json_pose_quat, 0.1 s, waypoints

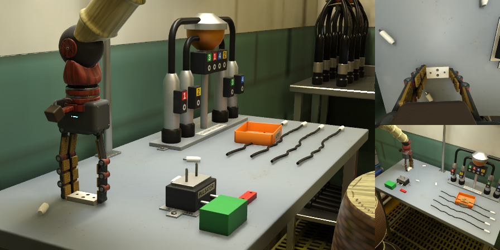R 676 74 903, 0 0 -100, -100 -8 0, 63. Base. Camera -12 839 1259, 50 -84 -22, -86 -51 1
{"arm": {"position": [0.676, 0.074, 0.903], "rotation": [0.001, -0.736, 0.677, 0.001], "gripper": 0.063}, "base": [0.000, 0.000, 0.000]}

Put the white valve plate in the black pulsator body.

{"arm": {"position": [0.676, 0.074, 0.927], "rotation": [0.002, -0.736, 0.677, 0.001], "gripper": 0.053}, "base": [0.000, -0.001, 0.000]}
